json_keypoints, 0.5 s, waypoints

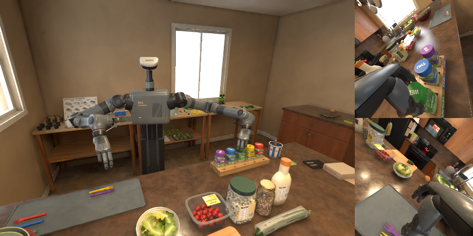R 520 -216 204, 1 1 -100, 94 35 1, 70, tips 17 3 124, 27 90 125, 6 90 125, -13 40 67. L 324 614 130, 0 0 -100, -84 54 0, 50, tips 17 -11 124, 26 -77 124, 6 -77 124, -13 -41 58. Base. Camera 1322 38 701, -94 12 -32, 13 99 1
{"right": {"points": [519.3, -217.1, 323.7, 478.1, -231.8, 203.2, 562.3, -200.1, 204.1], "thumb": [17.2, 3.4, 123.7], "index": [27.5, 89.5, 124.6], "middle": [5.6, 90.3, 124.6], "ring": [-13.1, 40.3, 66.5]}, "left": {"points": [324.1, 614.6, 250.2, 294.9, 633.2, 130.1, 353.5, 595.7, 130.3], "thumb": [16.5, -11.0, 123.6], "index": [26.3, -76.7, 124.2], "middle": [5.6, -77.2, 124.5], "ring": [-13.4, -41.2, 57.8]}, "base": [0.0, 0.0, 0.000]}

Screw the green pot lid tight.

{"right": {"points": [519.5, -217.1, 323.6, 478.0, -231.9, 203.2, 562.6, -200.1, 204.1], "thumb": [17.3, 3.5, 123.7], "index": [27.6, 89.4, 124.6], "middle": [5.6, 90.5, 124.6], "ring": [-13.2, 40.3, 66.6]}, "left": {"points": [325.9, 613.8, 248.4, 327.9, 640.5, 128.3, 323.1, 586.1, 128.5], "thumb": [17.7, -33.1, 120.5], "index": [25.3, -65.4, 122.4], "middle": [5.6, -64.8, 121.4], "ring": [-13.2, -41.3, 57.7]}, "base": [-0.1, 0.0, 0.001]}
